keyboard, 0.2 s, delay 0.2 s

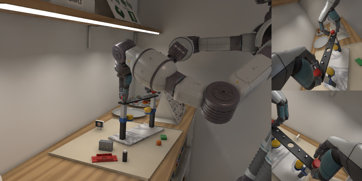R 117 270 1422, 1 100 0, -89 1 46, 39, tips 21 29 153, 34 87 155, 9 88 154. L -42 269 1215, -1 100 0, 13 0 -99, 22, tips 22 -36 153, 34 -79 154, 9 -78 154. Base. Camera 1327, 1 19 98, 100 -5 0

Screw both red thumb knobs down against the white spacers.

L> z4 thumb 0 1 0 index 0 -1 0 middle 0 -1 0
